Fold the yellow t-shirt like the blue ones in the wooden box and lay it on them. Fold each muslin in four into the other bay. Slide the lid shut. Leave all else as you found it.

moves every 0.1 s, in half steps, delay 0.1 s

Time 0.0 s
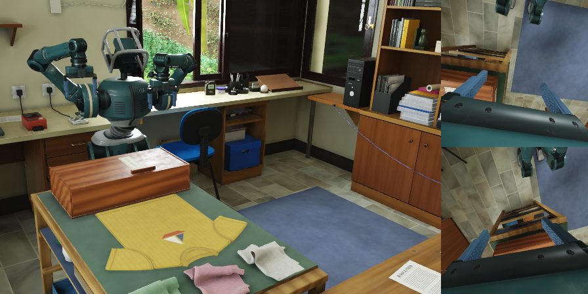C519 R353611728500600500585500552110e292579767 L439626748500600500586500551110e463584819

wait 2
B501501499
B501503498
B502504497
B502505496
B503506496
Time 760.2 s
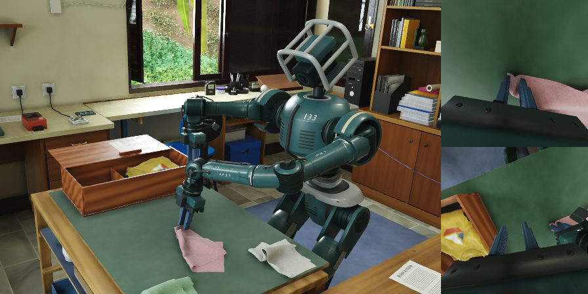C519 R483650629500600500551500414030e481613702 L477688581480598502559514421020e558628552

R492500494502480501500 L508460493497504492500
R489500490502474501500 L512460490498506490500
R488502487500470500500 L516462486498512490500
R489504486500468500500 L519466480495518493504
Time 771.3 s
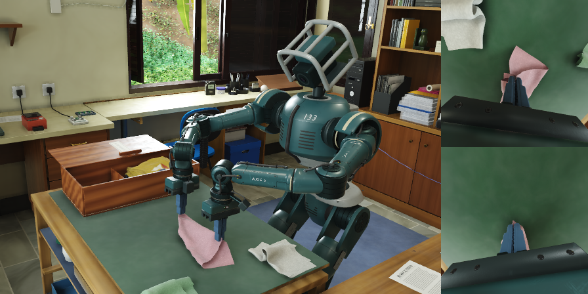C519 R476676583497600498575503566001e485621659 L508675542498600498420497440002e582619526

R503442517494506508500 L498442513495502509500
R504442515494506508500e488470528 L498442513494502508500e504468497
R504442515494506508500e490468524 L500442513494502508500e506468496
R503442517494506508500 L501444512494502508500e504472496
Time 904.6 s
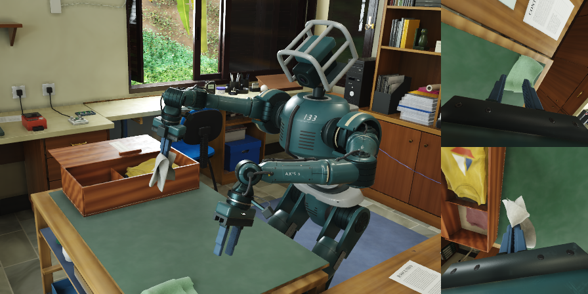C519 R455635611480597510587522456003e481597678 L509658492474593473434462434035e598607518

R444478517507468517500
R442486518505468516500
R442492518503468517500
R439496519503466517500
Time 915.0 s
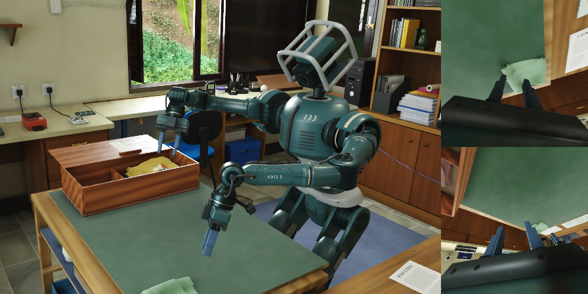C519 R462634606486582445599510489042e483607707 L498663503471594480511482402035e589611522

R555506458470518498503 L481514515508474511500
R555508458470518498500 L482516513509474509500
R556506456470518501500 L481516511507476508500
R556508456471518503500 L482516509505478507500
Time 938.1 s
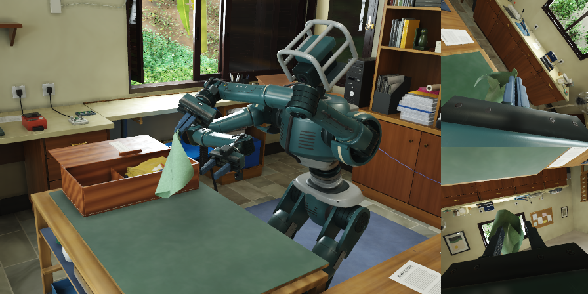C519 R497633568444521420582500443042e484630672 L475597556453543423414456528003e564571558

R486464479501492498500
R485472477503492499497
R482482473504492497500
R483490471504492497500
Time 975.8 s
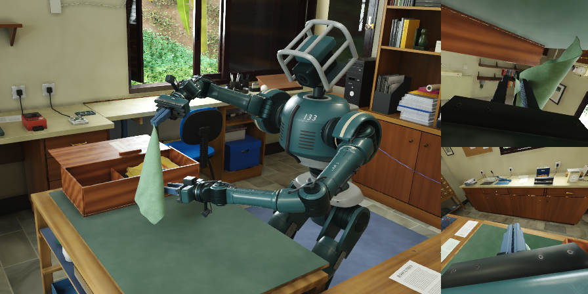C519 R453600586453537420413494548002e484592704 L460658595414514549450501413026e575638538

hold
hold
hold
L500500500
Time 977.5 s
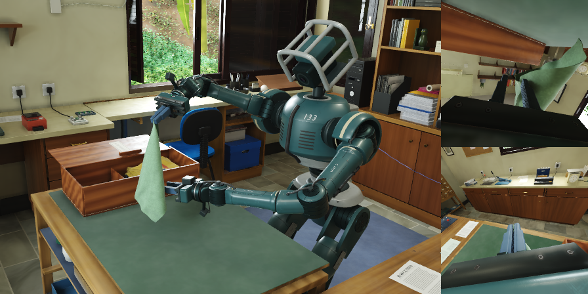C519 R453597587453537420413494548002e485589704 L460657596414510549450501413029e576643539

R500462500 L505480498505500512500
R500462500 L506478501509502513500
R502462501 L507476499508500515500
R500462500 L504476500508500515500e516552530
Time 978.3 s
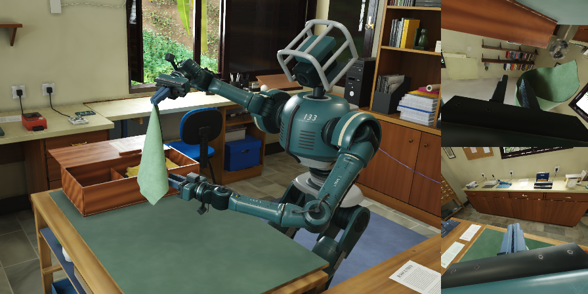C519 R453582586453537420413494548002e486583702 L461647595414488549450500413029e581659548

R500464500 L501468498512500520500e502536550
R500464500 L501468498512500522500
R500464500 L502466501512500522500
R502468501 L502468501512500520500
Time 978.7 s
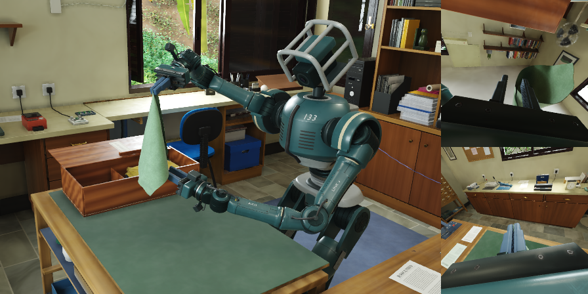C519 R453573586453537420413494548002e487579700 L462640594418469548450500413029e581667561

R500470500 L501472498512500520500
R500478500 L501478498510498516500
R500484500 L500482500505498512500
L500490500504500506500
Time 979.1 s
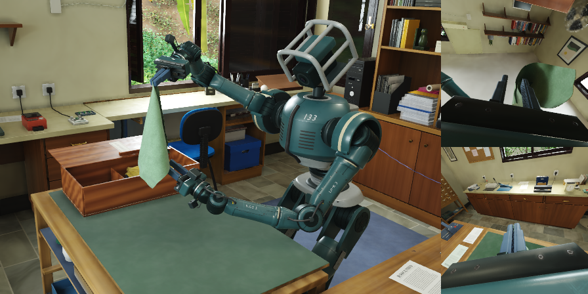C519 R453567586453537420413494548002e488577698 L462634594422455544451500413029e579669569

R500498500
hold
R500500500
hold
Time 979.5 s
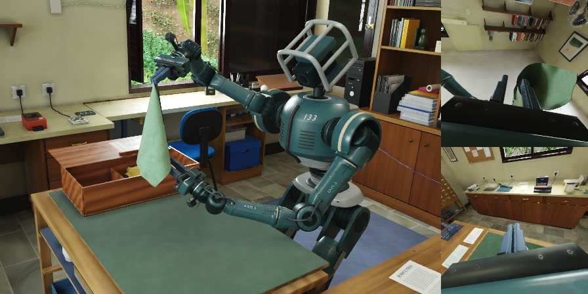C519 R453567586453537420413494548002e488577698 L462634594423453544450500413029e579669569

hold
hold
Le501494485
Le500488469
L500500500e499484462
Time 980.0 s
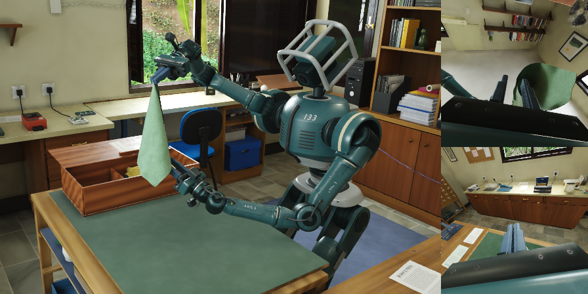C519 R453567587453537420413494548002e488577698 L462634594423453544450500413029e579668566

Le498482463
Le498480468
Le497480470
Le496478469
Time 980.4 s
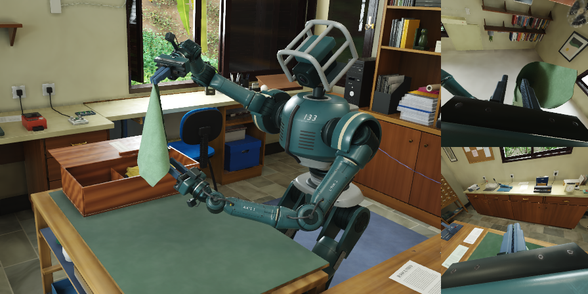C519 R453567586453537420413494548002e488577698 L462633594423453544450500413029e579664559

Le496478469
Le495476470
Le494474472
Le493472474
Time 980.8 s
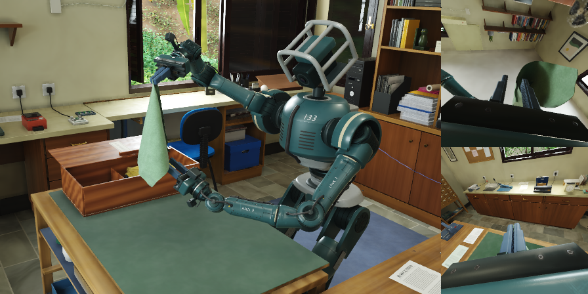C519 R453567586453537420413494548002e488577698 L462633594423453544450500413029e577659552

Le493470474
Le492468476
Le489466477
L497500501500496500500
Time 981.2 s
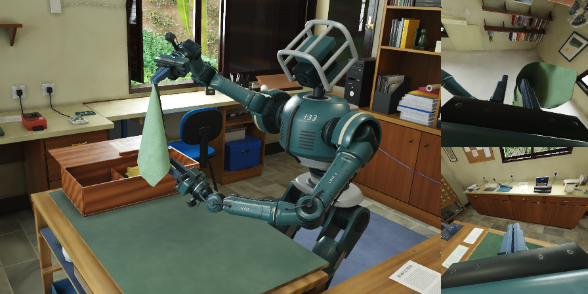C519 R453567586453537420413494548002e488577698 L462633595423453544450500413029e576652547

L492500503500492500500
L487500509500486500500
L482500509500480500500e496528534
L479500510500478500500e496532543
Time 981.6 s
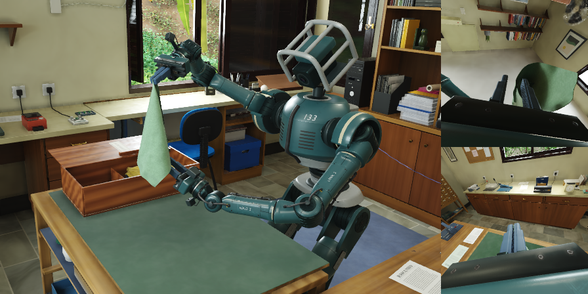C519 R453567586453537420413494548002e488577698 L460634595420453538457500410029e575656552

L478498509500476500500
L479500510500478500500
L480500508500478500500
L482498504500480500500
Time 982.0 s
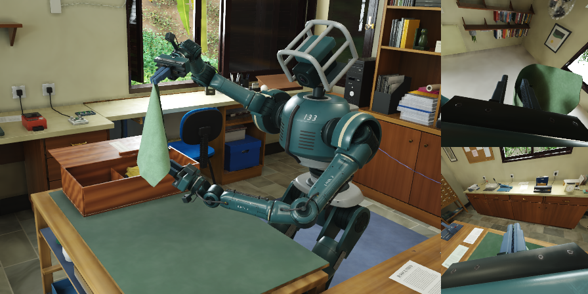C519 R453567587453537420413494548002e488577698 L455633597415453524473500404029e574663564

L483498503500482500500
L486490502500484500500
L487482503500486500500
L492478503
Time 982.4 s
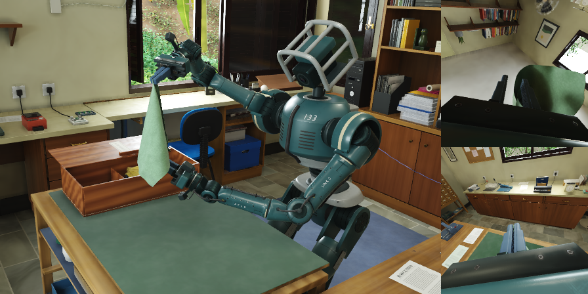C519 R453567586453537420413494548002e488577698 L452632598413453513486500401029e572666574

L496482503
L500484500
L500486500
hold
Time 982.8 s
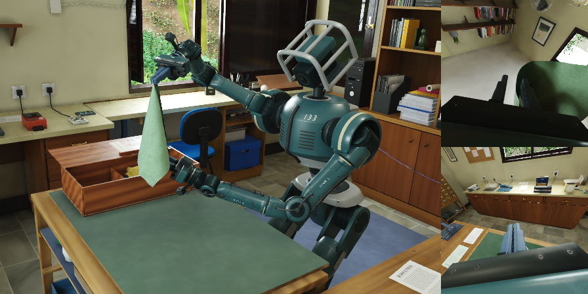C519 R453567586453537420413494548002e488577698 L451628598412453511488500401029e572666576

hold
L500498500
hold
L500500500
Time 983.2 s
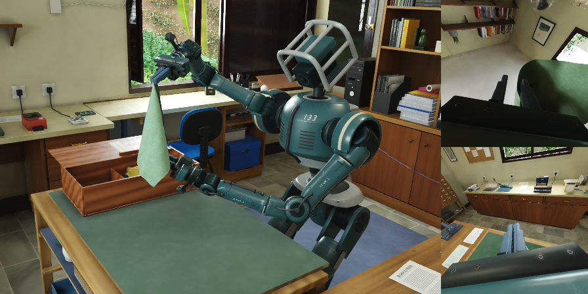C519 R453567586453537420413494548002e488577698 L451627598412453511488500401029e572666576

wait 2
L501500503
L504500506501504498500
L505498512501508498500
L506496514499512497500
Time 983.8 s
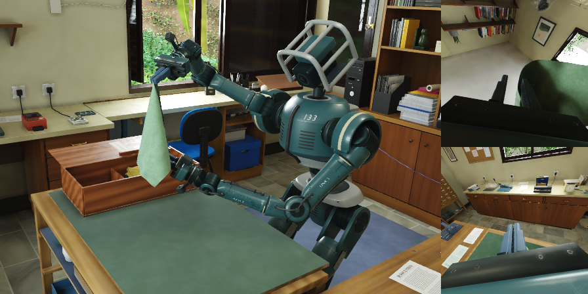C519 R453567587453537420413494548002e488577698 L452627599412454512486500401029e572666575

L507494517499514497500
L509496518500514496500
L509492518500514496500
L509492518498514495500
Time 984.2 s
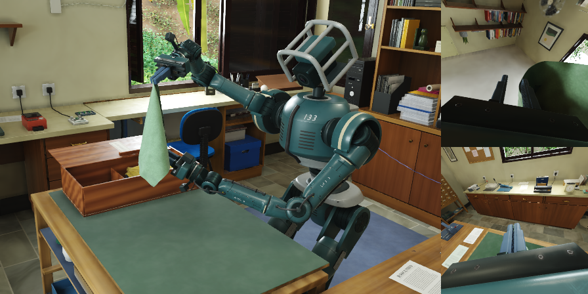C519 R453567586453537420413494548002e488577698 L453626602413455520477500403029e572665571

L508490515497512492500
L508490515497510492500
L505492512496508494500
L504494509498504495500
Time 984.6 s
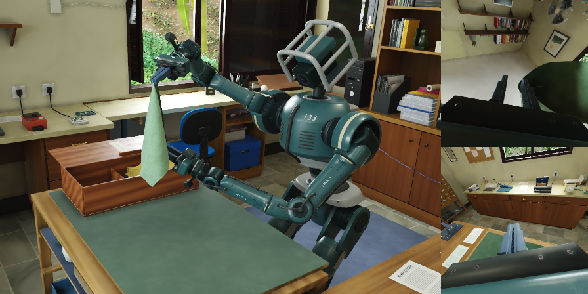C519 R453567586453537420413494548002e488577698 L455624606413461529468500405029e572663566

L503496504499502497500
hold
hold
hold
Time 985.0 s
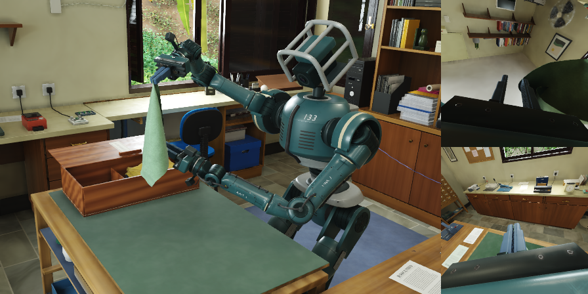C519 R453567587453537420413494548002e488577698 L455623607413462531467500406029e572663567

hold
hold
hold
hold
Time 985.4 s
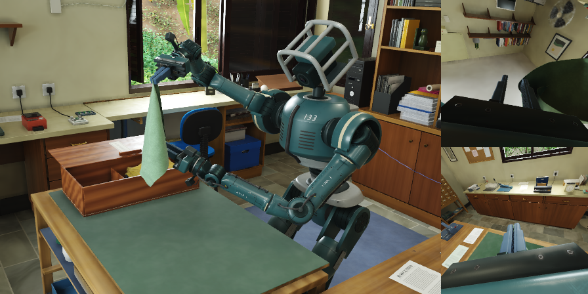C519 R453567586453537420413494548002e488577698 L455623607413462531467500406029e572663566

hold
hold
hold
L502498501500504500500
L502496501502506501500
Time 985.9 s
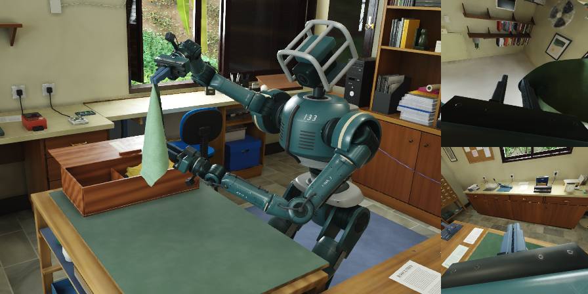C519 R453567586453537420413494548002e488577698 L455623607413462531466500406029e572662565

L503494499503508504500
L503494499502512505500
L504492497502514505500
L507492495502516505500
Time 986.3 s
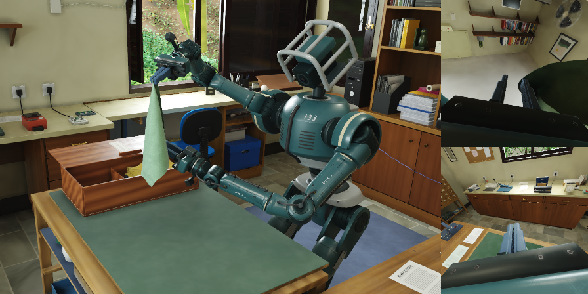C519 R453567587453537420413494548002e488577698 L456622607416459537459500409029e570655556

L509492496503518504500
L507490495503518504500
L506490496501516503500
L509490496501516503500
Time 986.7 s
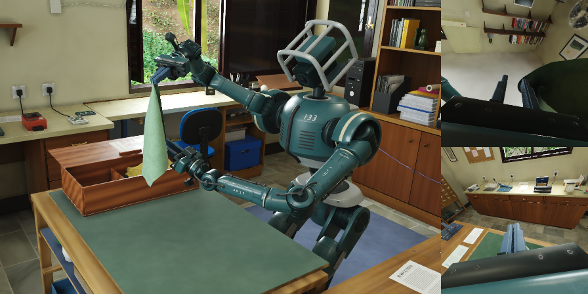C519 R453567586453537420413494548002e488577698 L457621606422457545449501414029e569647550

L510492494503516504500e494454477
L512492495503518504500e491456482
L510490494501516503500
L510492494499514502500
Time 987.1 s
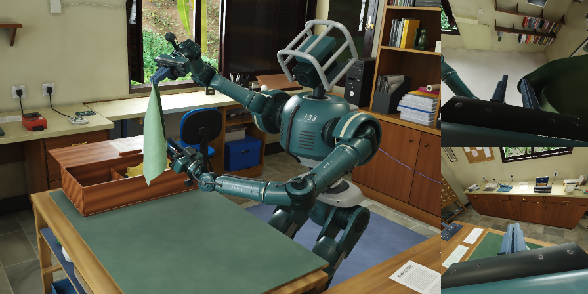C519 R453567586453537420413494548002e488577698 L460619605429454554439501421029e567637545

L509494496500512500500
L506496496500508500500
L503498499500504500500
hold
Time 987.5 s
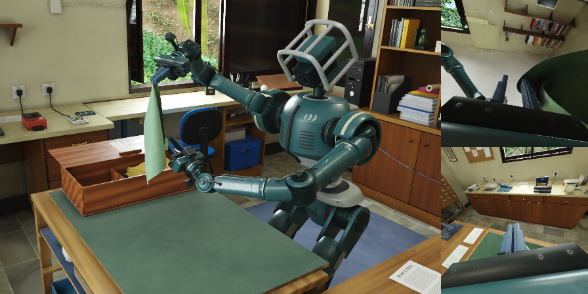C519 R453567586453537420413494548002e488577698 L462617604435454560432500426029e567632543

hold
hold
hold
hold
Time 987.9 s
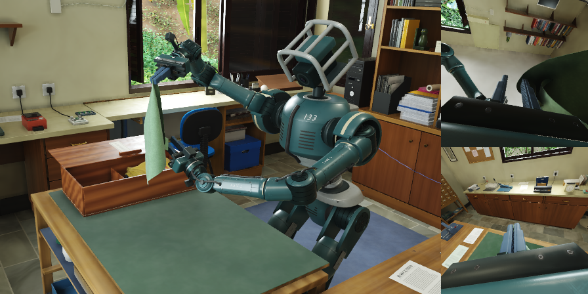C519 R453567586453537420413494548002e488577698 L462617604435454560432500427029e567632543

hold
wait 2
L500498500507506495497
L501498498515510488494
L499498497517512484500
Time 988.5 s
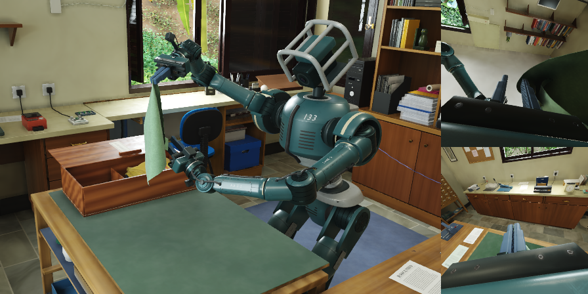C519 R453567586453537420413494548002e488577698 L462617604435453560430505429024e567632543

L498500495517512484495
L498498495516512486500
L497500496516512486495
L497500496516510486500
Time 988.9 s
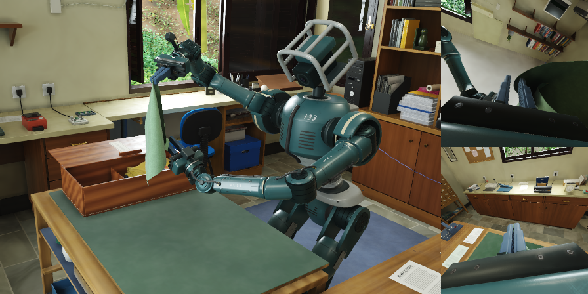C519 R453567586453537420413494548002e488577698 L461617603435453560425522437014e566630543

L496502496516510486496
L496502496509508491500
L496500496502502496497
L496500498500500500500
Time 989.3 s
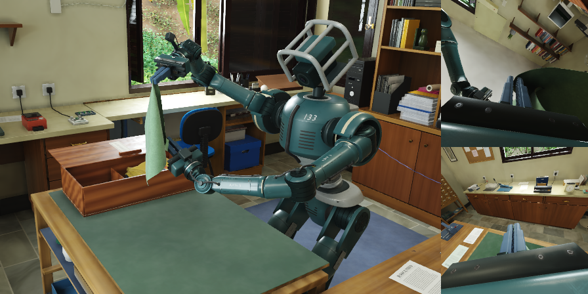C519 R453567586453537420413494548002e488577698 L461617602435453560424533444008e566630543

L496502498
L496502498
L497502496
hold
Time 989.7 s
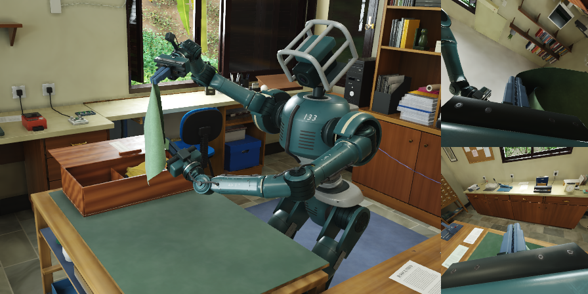C519 R453567586453537420413494548002e488577698 L460617602435453560424533444002e565629544

hold
hold
hold
hold
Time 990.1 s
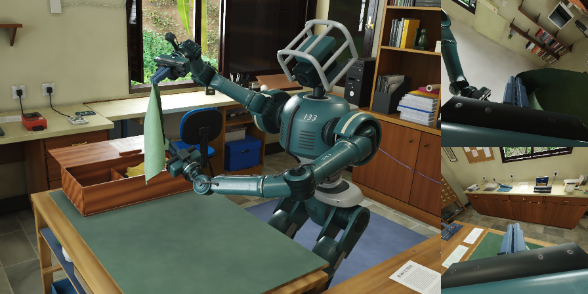C519 R453567586453537420413494548002e488577698 L460618602435453560424533444002e565629544

hold
hold
hold
R500502504500502500500 L504502497495500502500
R502504510503504499500 L509504496489498504500
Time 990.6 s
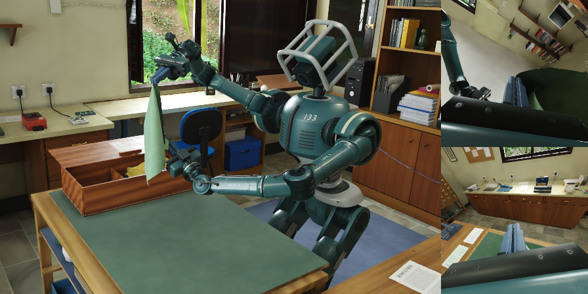C519 R453567587453537420413494548002e488577698 L460618602435453560424533444002e565629544

R504506515504508497500 L514506494481498506500
R504506518504510497500 L518508491474498507500
R503508521504514496500 L520508488470500505500
R504512522507514495500 L523510489470500503500
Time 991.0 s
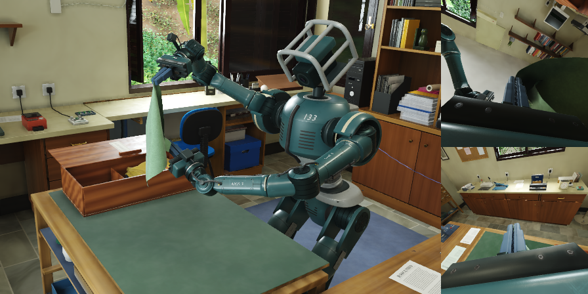C519 R454568591448540425417494555002e489576700 L463619599437462567423518438002e568625539

R506512523508516493500e510484507 L524510488471500499500
R509512522506516492500 L524510488472500497500
R510512521505518494500 L524508488473500495500
R507514521508518493500 L523508489475500492500
